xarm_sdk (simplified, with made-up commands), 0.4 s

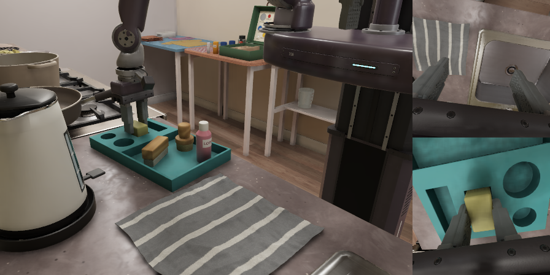R 404 -373 960, 0 1 -100, 99 16 0, 34. L 365 194 1248, 0 0 -100, 0 100 0, 94. Base. Camera 759 354 1276, -58 -71 -41, -78 63 0
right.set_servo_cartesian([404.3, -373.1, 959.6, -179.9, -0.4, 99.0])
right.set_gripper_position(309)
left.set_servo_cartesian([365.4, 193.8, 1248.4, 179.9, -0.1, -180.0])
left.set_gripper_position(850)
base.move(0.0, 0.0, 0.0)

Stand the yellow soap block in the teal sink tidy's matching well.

right.set_servo_cartesian([404.3, -373.0, 958.2, -180.0, -0.3, 99.0])
right.set_gripper_position(418)
left.set_servo_cartesian([365.3, 194.0, 1248.3, 179.9, -0.1, -180.0])
